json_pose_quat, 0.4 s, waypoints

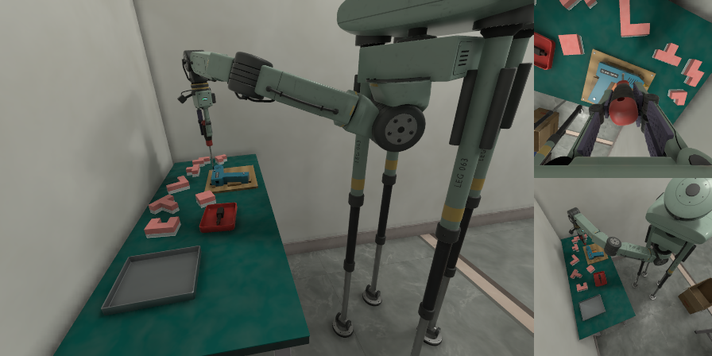R 409 -614 216, 0 0 -100, -21 -98 0, 31. Base. Camera 828 260 414, -57 -72 -41, -76 65 -7
{"arm": {"position": [0.409, -0.614, 0.216], "rotation": [0.000, -0.994, 0.108, -0.001], "gripper": 0.031}, "base": [0.000, 0.000, 0.000]}

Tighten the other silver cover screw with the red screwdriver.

{"arm": {"position": [0.410, -0.616, 0.216], "rotation": [0.000, -0.948, -0.319, 0.000], "gripper": 0.023}}
